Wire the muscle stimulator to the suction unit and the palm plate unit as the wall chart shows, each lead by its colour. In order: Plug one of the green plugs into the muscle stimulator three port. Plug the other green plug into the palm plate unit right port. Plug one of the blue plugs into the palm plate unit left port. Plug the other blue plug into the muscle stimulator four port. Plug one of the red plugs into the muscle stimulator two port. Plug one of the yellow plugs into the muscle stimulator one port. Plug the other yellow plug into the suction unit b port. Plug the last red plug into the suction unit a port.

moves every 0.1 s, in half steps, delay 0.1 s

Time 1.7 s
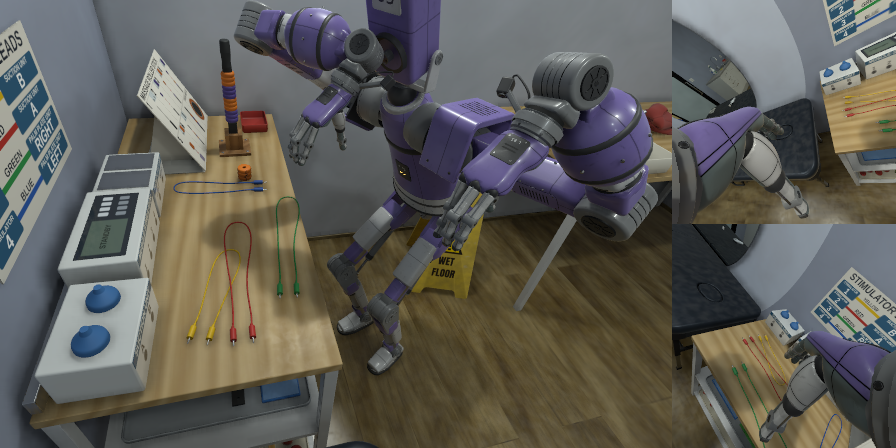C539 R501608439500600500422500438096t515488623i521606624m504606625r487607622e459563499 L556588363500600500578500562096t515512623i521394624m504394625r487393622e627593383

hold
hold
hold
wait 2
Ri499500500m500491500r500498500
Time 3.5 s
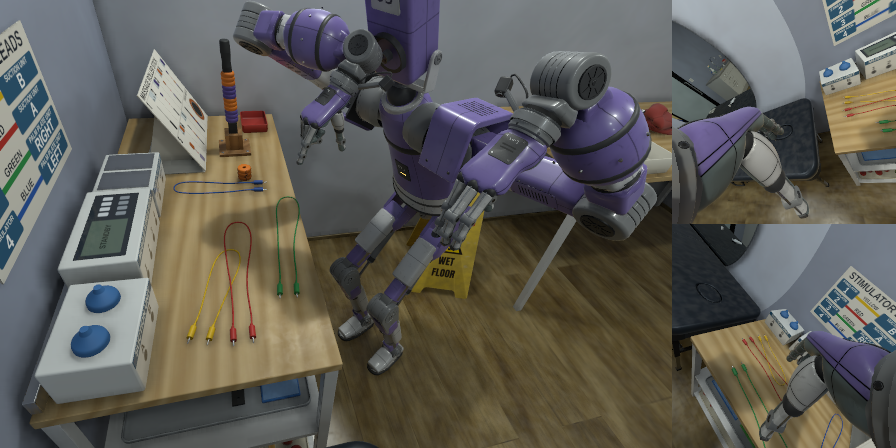C539 R500609439500600499421500439066t515491624i515599625m506544575r490540566e459563499 L556588363500600500578500562096t515512623i521394624m504394625r487393622e627593383

R484570471487516494500t500511500i500488490
R481590463483520493500t500510495i501489484
R481596459483520493500t500511488i501490488
R481598459483520495500t500512483i501490493
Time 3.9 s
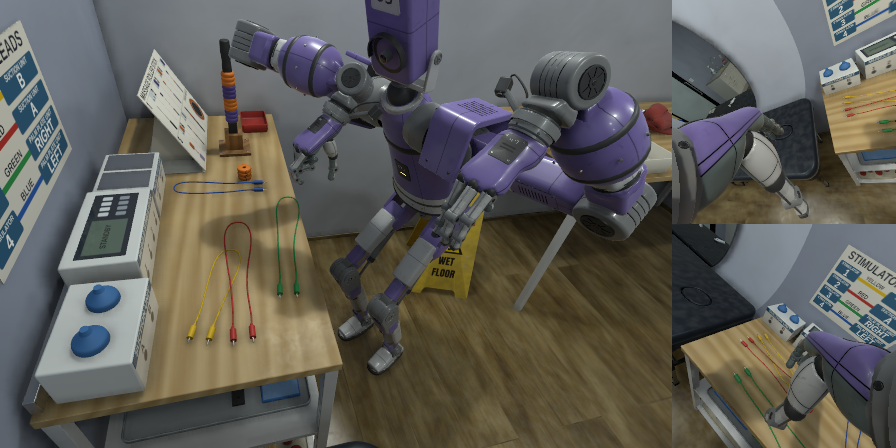C539 R497624432504599490414498449040t516506622i516579611m506544575r490540566e456571495 L555588363500600500578500562096t515512623i521394624m504394625r487393622e627593383

R481598459483522495500t500510487i501490498
R481598459482522492500t501511493i501495499
R481600459482520492500t501510498i500496500e496566474
R482600462483520495500t501504499
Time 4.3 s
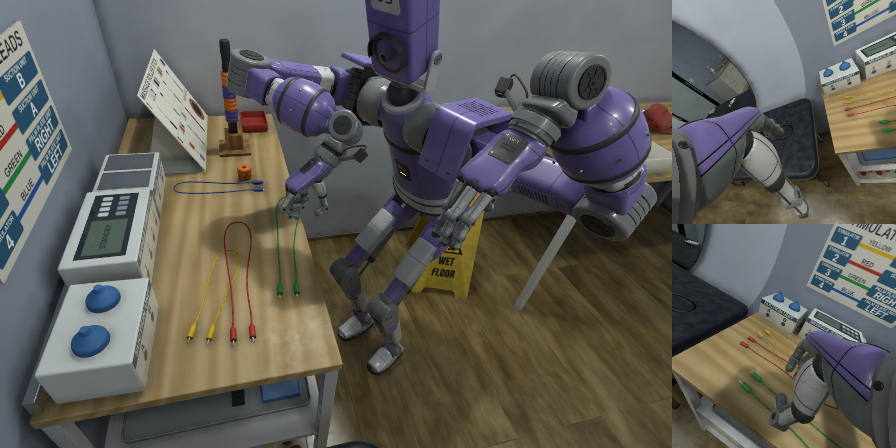C539 R494643424506597478408498462023t516519607i517569607m506544575r490540566e454586488 L556588363500600500578500562096t515512623i521394624m504394625r487393622e627593383

R485600463483522495500
R488596467481522494500t500499500i500499500
R490588472481522494500t500503500
R494572480483518495500t500501500i500499500
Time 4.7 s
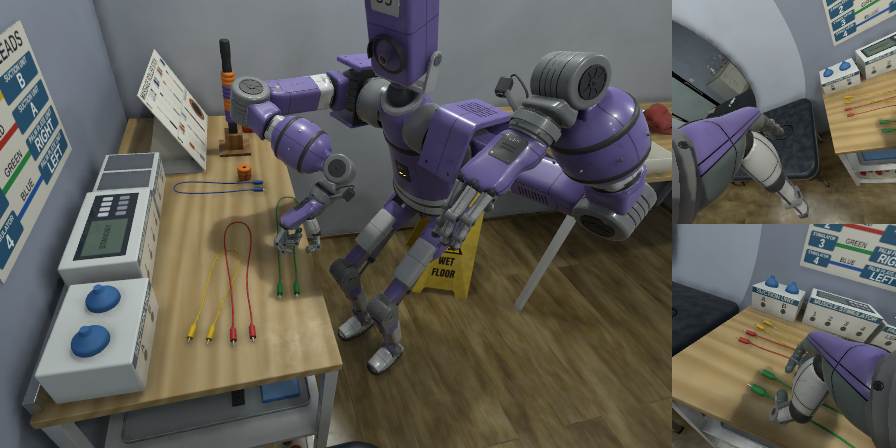C539 R490666415507593464402499478017t517523606i517567608m506544575r490540566e455601482 L555588363500600500578500562096t515512623i521394624m504394625r487393622e627593383

R498546488489512495500t500505499i501494498m500500498r500500498
R499524493494508498500t500501500i500499500m500500499r500500499
R499512497t501501500i500502500r500500501
Rt500500501m500500501r500500501
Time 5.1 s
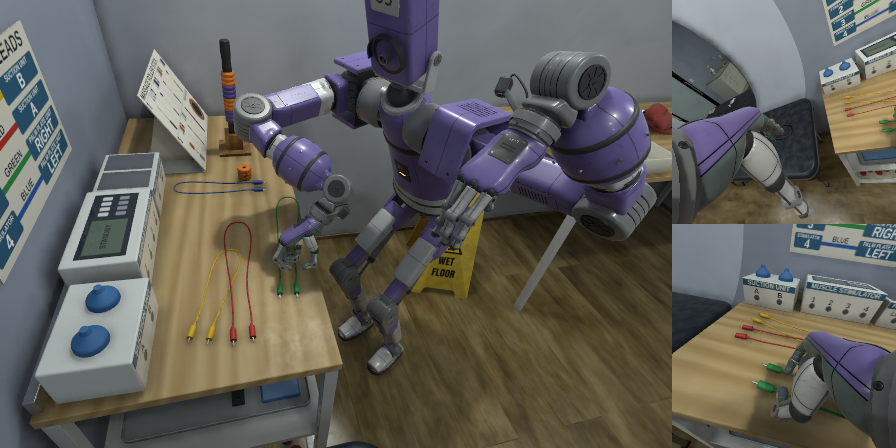C539 R490675412506590457401500486012t517527606i518564607m506544573r490540565e456611480 L555588363500600500578500562096t515512623i521394624m504394625r487393622e627593383

hold
hold
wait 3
R501506492
R505512483
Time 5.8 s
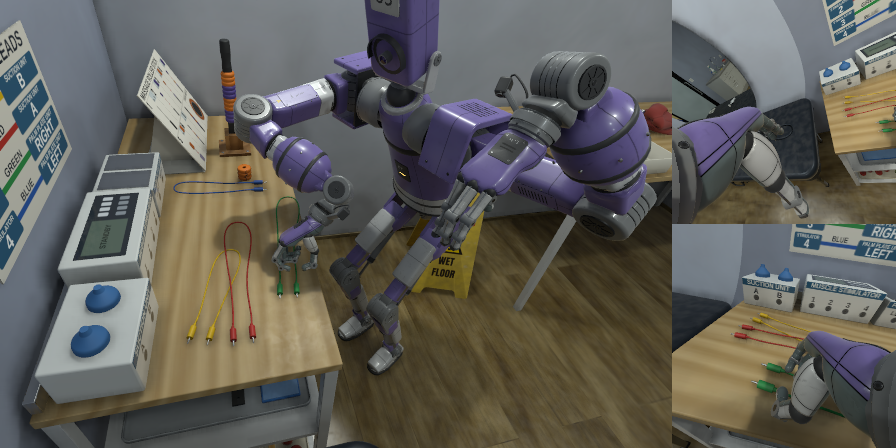C539 R490675412506590457401500487014t517527607i517567607m506544574r490540566e457611480 L555588363500600500578500562096t515512623i521394624m504394625r487393622e627593383

R509524474
R507532468498502499500
R507536475
R504534486
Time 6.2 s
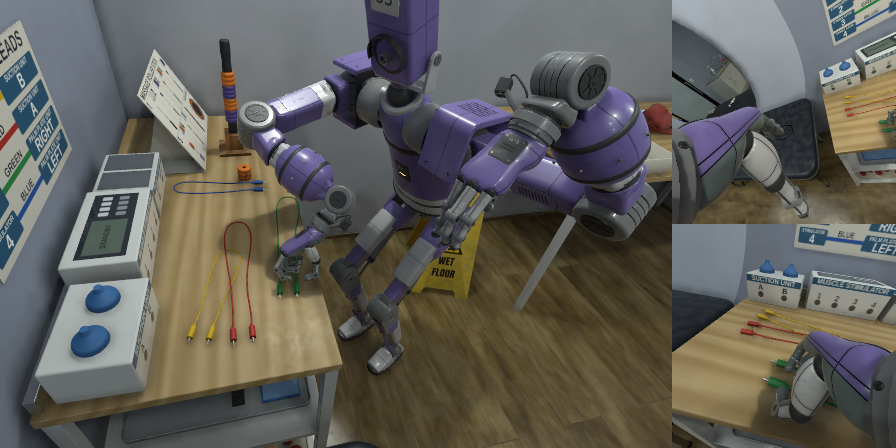C539 R491679408506590457401500487014t517527607i517567607m506544574r490540566e460615476 L555588363500600500578500562096t515512623i521394624m504394625r487393622e627593383

R502526494
R501516498
R500508500
hold
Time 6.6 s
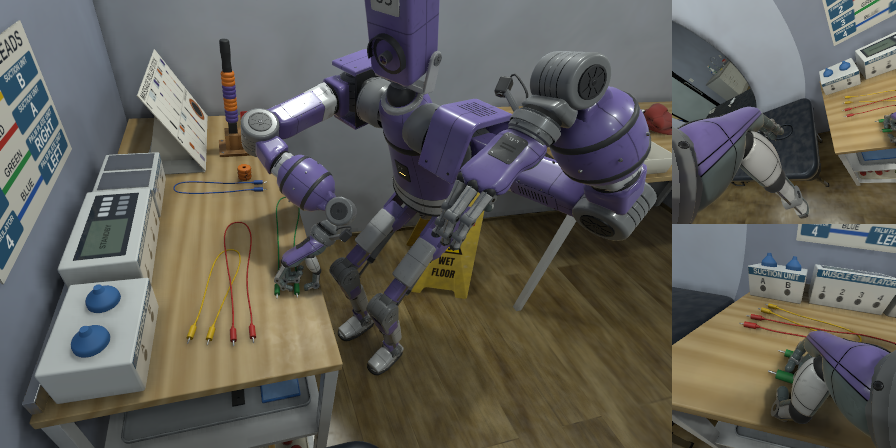C539 R492685405506590456401500488013t517527606i518567607m506544574r490540566e461618475 L555588363500600500578500562096t515512623i521394624m504394625r487393622e627593383

hold
Rt500499501
Ri500500501
hold
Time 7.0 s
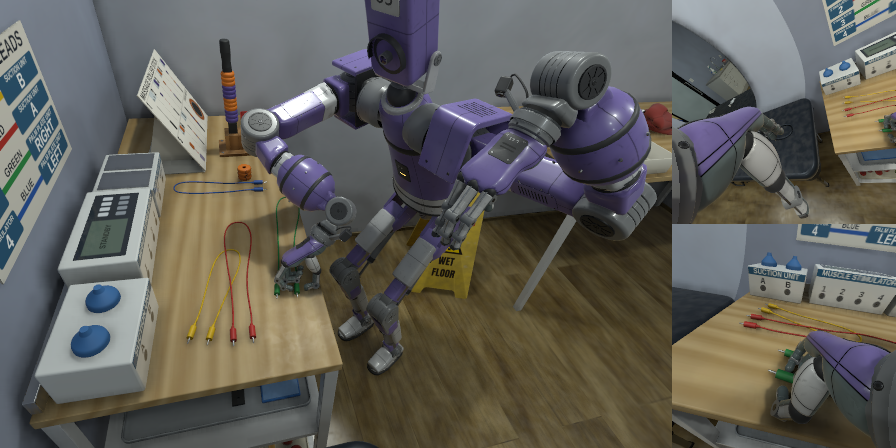C539 R492685405506590456401500488013t517527606i518567607m506544574r490540566e461618475 L556588363500600500578500562096t515512623i521394624m504394625r487393622e627593383

hold
Ri499500501m499500501
Rt500501501i500499501
Rt500505500i500495500m500500501
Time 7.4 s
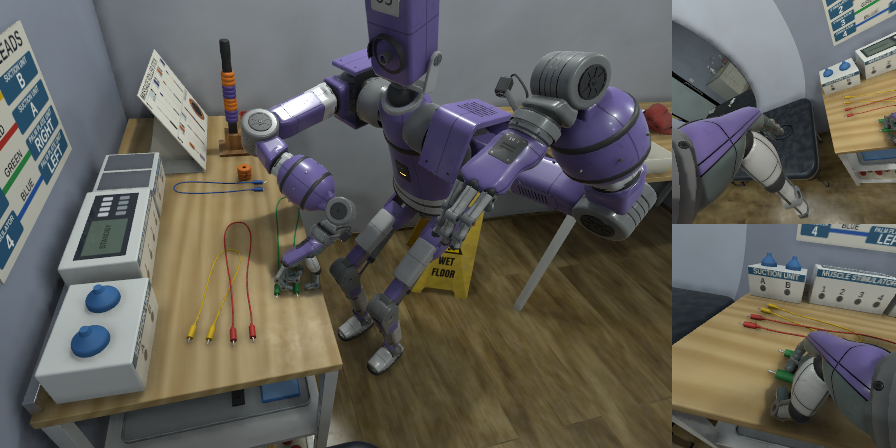C539 R492685405506590456401500488013t518527606i517567608m506543574r490540566e461618475 L556588363500600500578500562096t515512623i521394624m504394625r487393622e627593383

hold
Ri500495500
Ri500501500
hold
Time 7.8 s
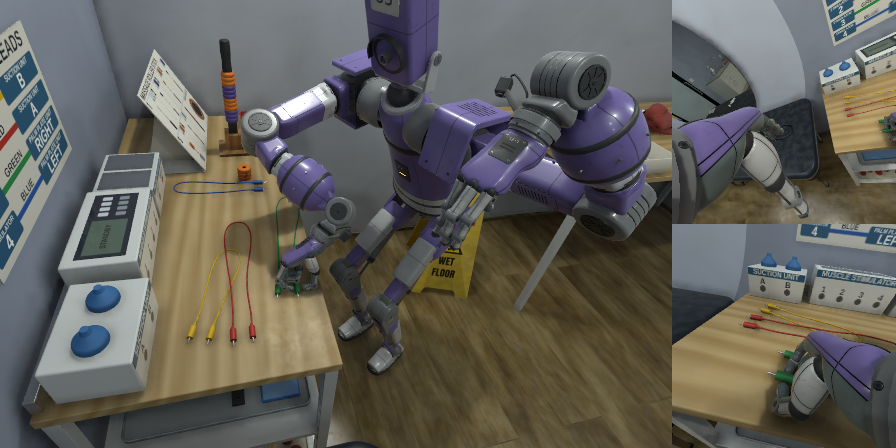C539 R491685405505590456401500488007t518531606i518563607m506543574r490540566e461618475 L556588363500600500578500562096t515512623i521394624m504394625r487393622e627593383

Rt500502500
Rt499502501
Rt499503501
hold
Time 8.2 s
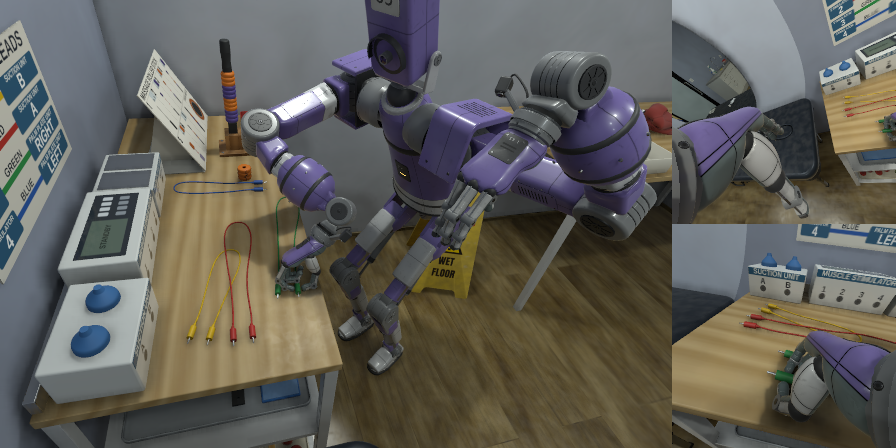C539 R492685405506590456401500488005t518533606i518564607m506543574r490540566e461618475 L556588363500600500578500562096t515512623i521394624m504394625r487393622e627593383

hold
R498506499t499502500
hold
hold
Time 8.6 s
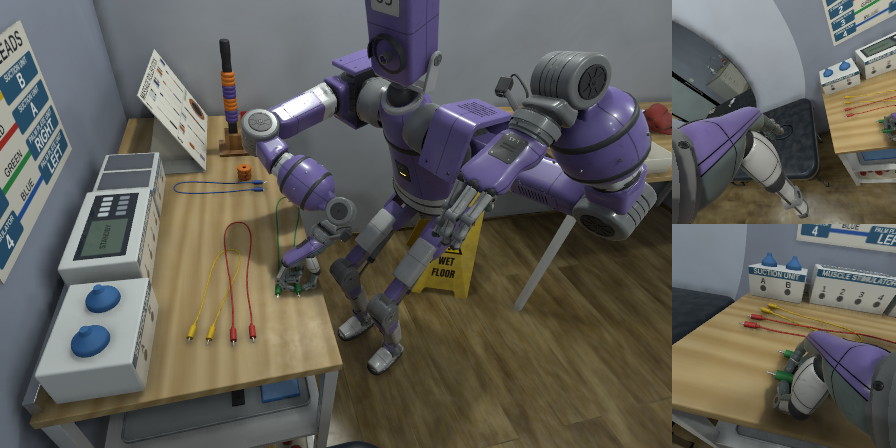C539 R492685405506590456401500488004t518535606i518565607m506543574r490540566e461618475 L556588363500600500578500562096t515512623i521394624m504394625r487393622e627593383

hold
Rt500502498i501495498m500500499r500500499
Rt501510494i502488495m500500497r500500497
Rt502517489i504482490m500500497
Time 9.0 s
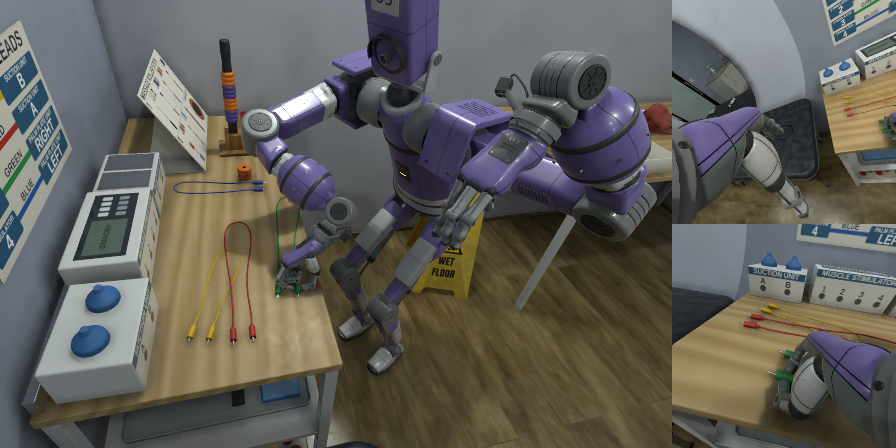C539 R492685405506590456401500488002t518536605i518562606m506543573r490540566e461618475 L556588363500600500578500562096t515512623i521394624m504394625r487393622e627593383

Ri503484491m500500497r500500497
R501494503500504500500t501517490i503484492m500500497r500500497
R498480504499512497500m500500497r500500497
R483458508496522494500t501514492i502486493m500500497r500500497
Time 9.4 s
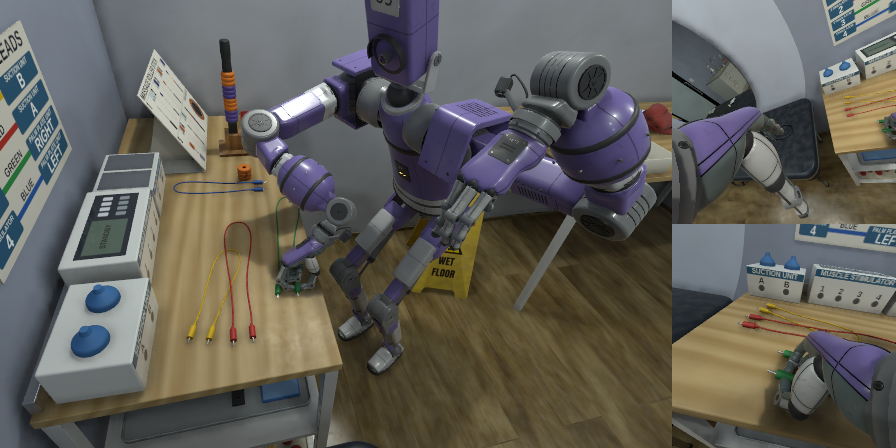C539 R491685405505590456401500490000t518538605i519561606m506544569r490540561e462618475 L555588363500600500578500562096t515512623i521394624m504394625r487393622e627593383

R464442517495530491500t501510494i501490495m500500497r500501497
R445446526493534491500t501507496i501492497m500500497
R434460532494534489500t502509495i502491496m500500497r500501497
R426474535494534489500i501490495
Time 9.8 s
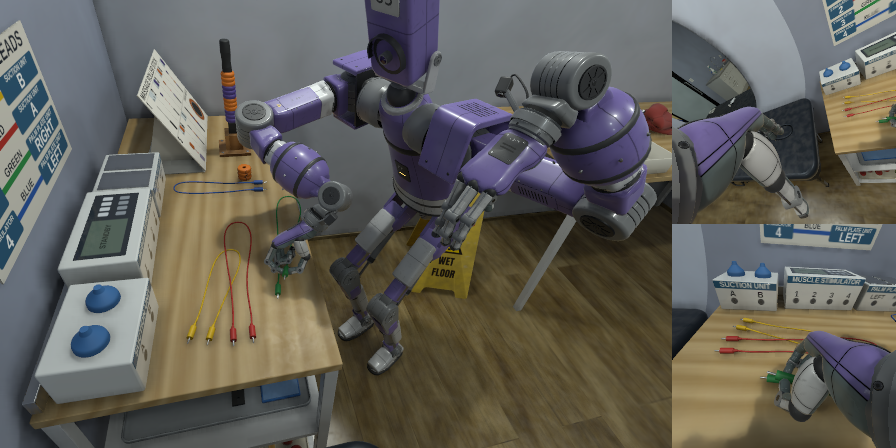C539 R483674409500588452401507512000t518538605i519561607m506544565r490541558e458615479 L556588363500600500578500562096t515512623i521394624m504394625r487393622e627593383

R421482537495536491500t501507496i501493496m500501498r500501498
R422490538495534491500
R423496536494534489500i501493497m500501499r500501500
R421500537494536489500
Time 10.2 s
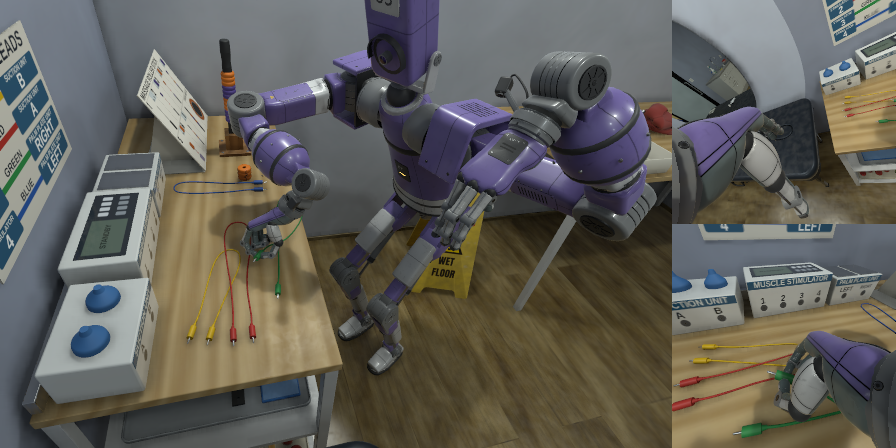C539 R468671416495586449407514534000t518537605i518561606m506544563r490542556e451613490 L555588363500600500578500562096t515512623i521394624m504394625r487393622e627593383

R421502537495536491500
R422504538495534491500
R423506536495534491500
R419506537495536491500e491498540
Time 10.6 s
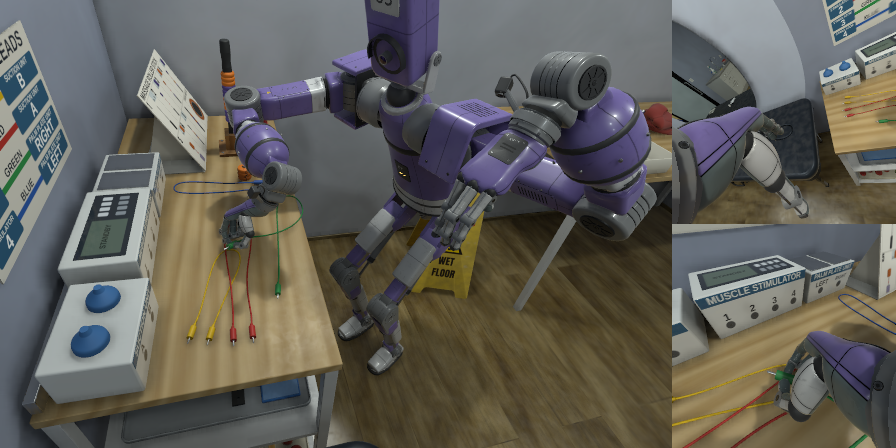C539 R448671425487584448422524558001t518537605i518561607m506545562r490543556e447614501 L556588363500600500578500562096t515512623i521394624m504394625r487393622e627593383

R420506533493536491500e494496534
R418508532493536491500
R418512532494534489500t501509495i502491495
R418512528494534489500t501511494i502489494
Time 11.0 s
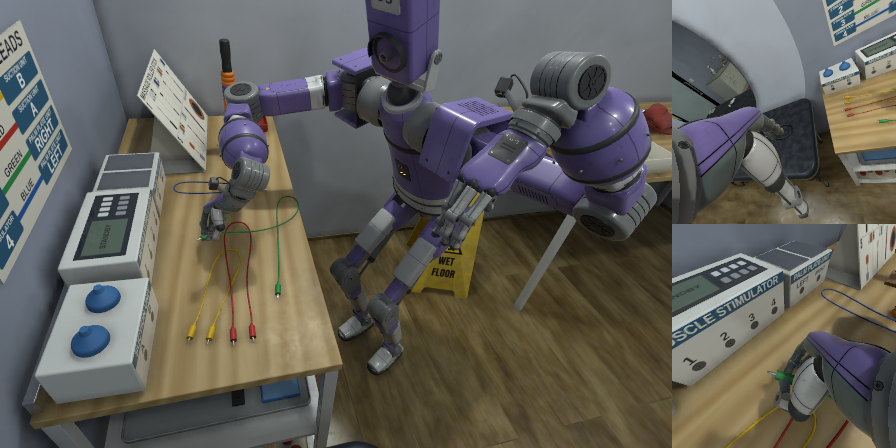C539 R433672431480583448440531573001t518537605i518561607m506545562r490543556e446614509 L555588363500600500578500562096t515512623i521394624m504394625r487393622e627593383

R418514523495536491500t501509495i502491495
R425516517495536491500t501511494i502490494
R434518511495534491500t501513493i502488493
R453516503494526493500t502515491i503486492
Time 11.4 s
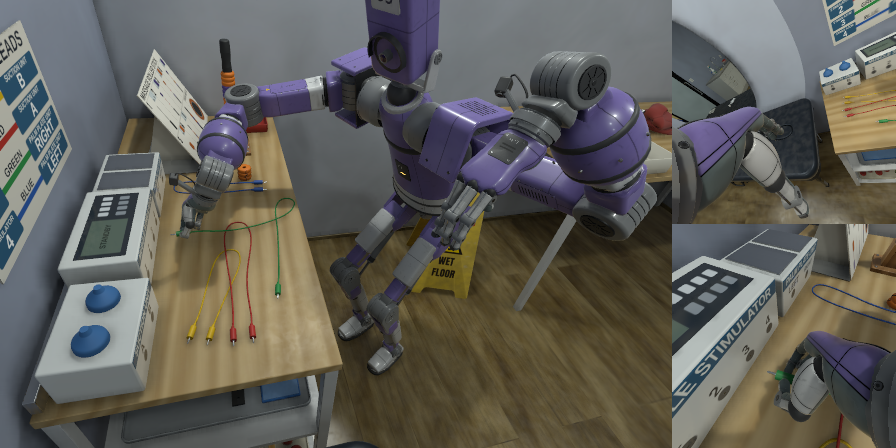C539 R415675436474583451463539585000t518537605i518560606m506545562r490543556e446616510 L555588363500600500578500562096t515512623i521394624m504394625r487393622e627593383

R472510499495518496500t502517490i503485491
R486504498499510497500i503484491
R494502498t501512493i502488494r500501499
Rt501507496i500492496m500501499
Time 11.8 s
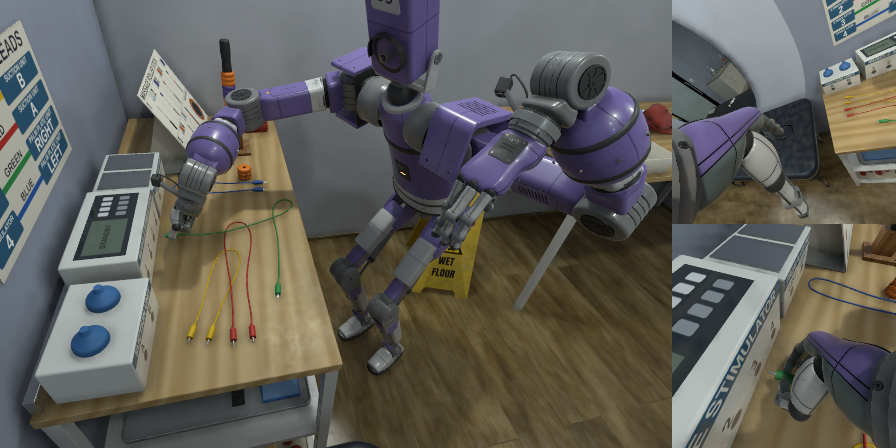C539 R408678436470583453478542588000t518538605i520560606m506545562r490543556e447617507 L555588363500600500578500562096t515512623i521394624m504394625r487393622e627593383

Rt501506497i500493497
hold
Ri501494497m500500501
hold
hold
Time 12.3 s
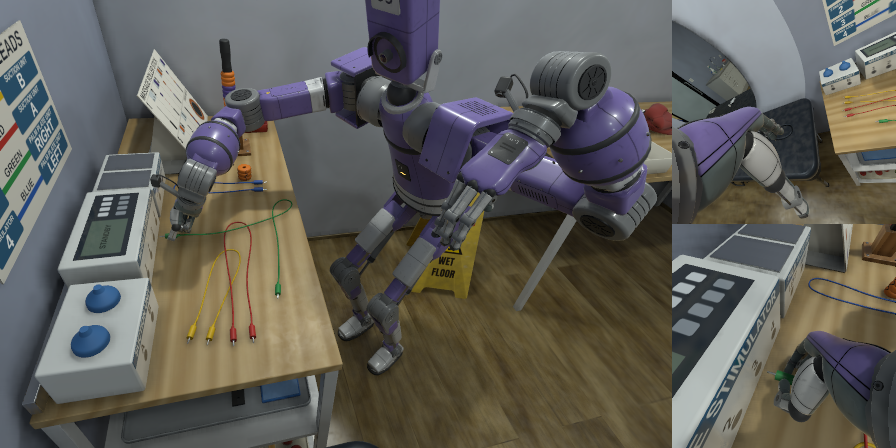C539 R407678436470583453478542588001t518537605i518560606m506546562r490544555e447617506 L555588363500600500578500562096t515512623i521394624m504394625r487393622e627593383

R494498498500502496500t501509496i501492497
R491498496501504492500
R491498496
R491498496
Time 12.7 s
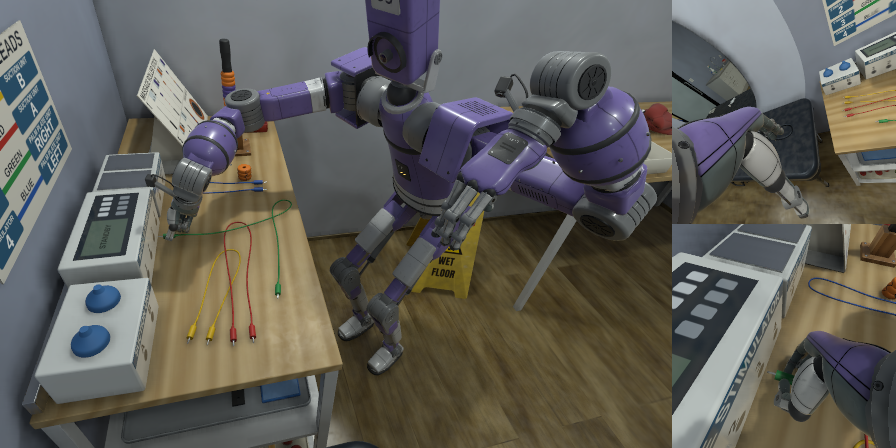C539 R406678436472584454481542588001t518537605i518561607m506546562r490544555e447617505 L555588363500600500578500562096t515512623i521394624m504394625r487393622e627593383

R492500499
R492500499
R492500499
R493500497
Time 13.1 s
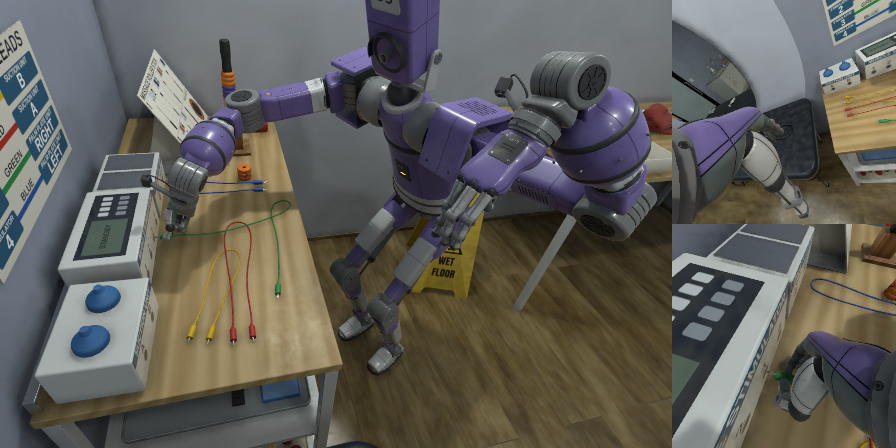C539 R404678435472584454481542589001t518537606i518561607m506546562r490544555e447617503 L555588363500600500578500562096t515512623i521394624m504394625r487393622e627593383

R494500498
R494500499
R494500499
R494500498i502491495r500499501
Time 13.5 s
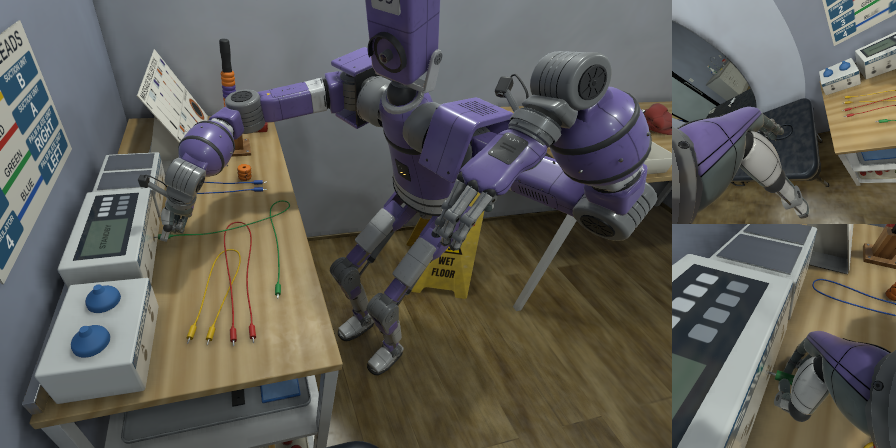C539 R403678435472584454481542589001t518538605i518561607m506546562r490544555e448617503 L556588363500600500578500562096t515512623i521394624m504394625r487393622e627593383

R494500498t502511494i502489494
Rt502513493i502487493
Rt503515491i503485492
Rt503517490i504484490
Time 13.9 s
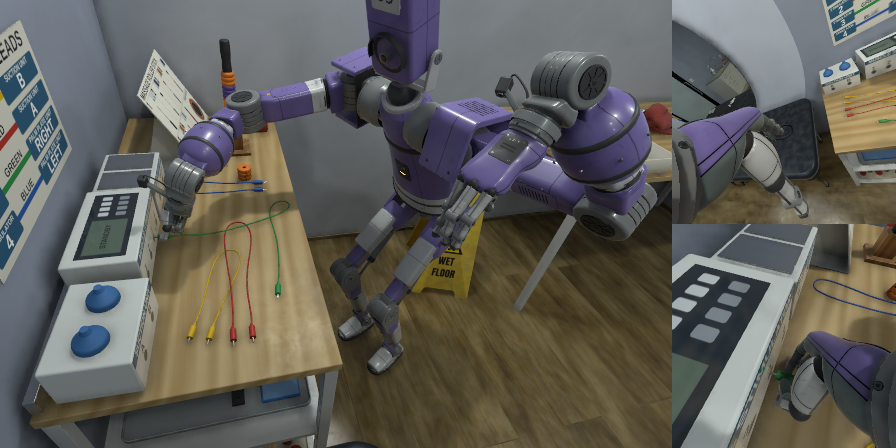C539 R403678435472584454481542589000t518538605i518561607m506546562r490543556e448617502 L556588363500600500578500562096t515512623i521394624m504394625r487393622e627593383

Rt503518488i504482489
hold
hold
R492498499
R488498497
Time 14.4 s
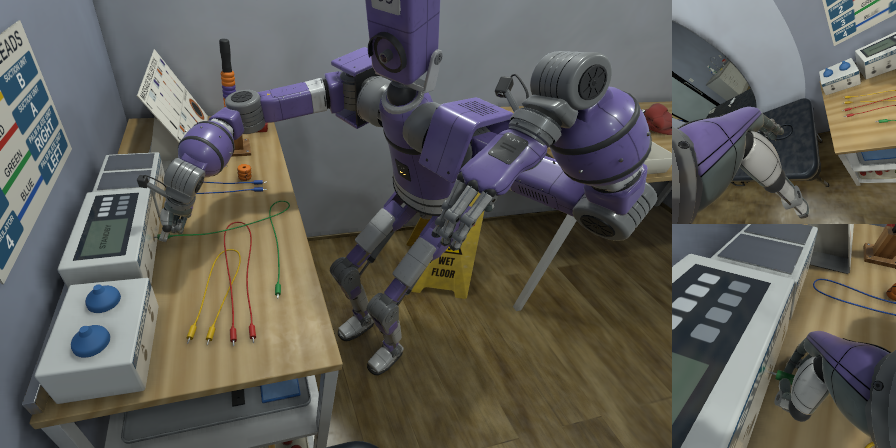C539 R403678435472584454481542589000t518538605i518560606m506546562r490543556e448617502 L556588363500600500578500562096t515512623i521394624m504394625r487393622e627593383

R485498495
R482498496
R480498496
R478498495500500500500
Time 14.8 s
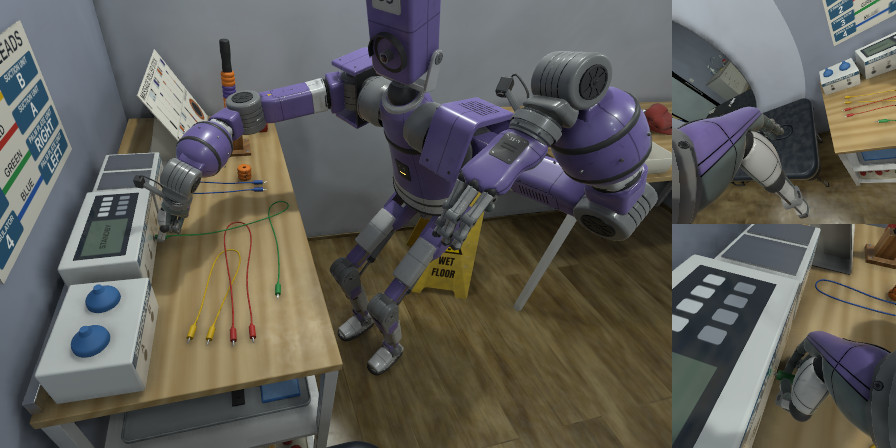C539 R401678434473585454481542589000t517539605i518561606m506546562r490543556e448617501 L556588363500600500578500562096t515512623i521394624m504394625r487393622e627593383

R483498495
hold
R492498499
R497498501
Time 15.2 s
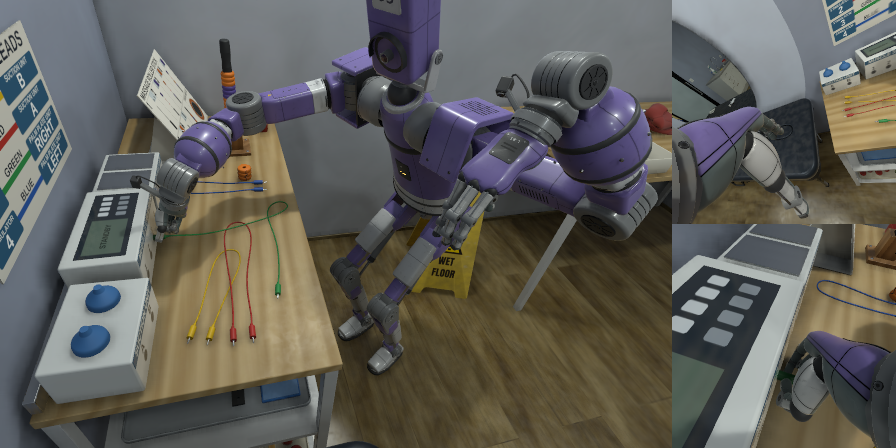C539 R400678434473585454482542589000t516539604i518561606m506546562r490543556e449617499 L556588363500600500578500562096t515512623i521394624m504394625r487393622e627593383

R500500500
R502500501
R504500502
hold
